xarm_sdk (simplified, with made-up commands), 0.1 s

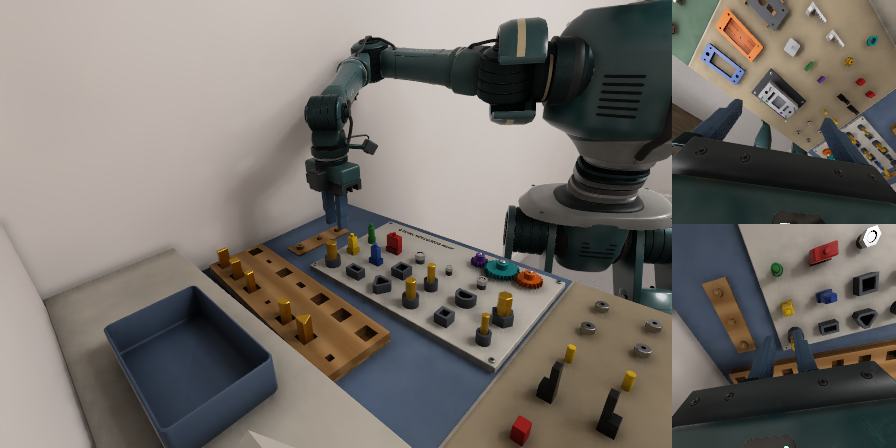R 219 -524 95, 0 1 -100, 54 84 0, 25. L 524 98 270, 0 0 -100, 0 -100 0, 110. Base. Camera 853 -295 420, -84 -31 -44, -30 95 -8
right.set_servo_cartesian([218.7, -524.1, 94.7, 179.8, -0.4, 147.3])
right.set_gripper_position(197)
left.set_servo_cartesian([523.7, 97.7, 270.2, -180.0, 0.0, 0.0])
left.set_gripper_position(850)
base.move(0.0, 0.0, 0.0)

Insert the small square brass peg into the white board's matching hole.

right.set_servo_cartesian([265.8, -562.7, 94.0, 180.3, -0.2, 149.8])
left.set_servo_cartesian([523.4, 98.0, 270.6, -180.0, 0.0, 0.0])
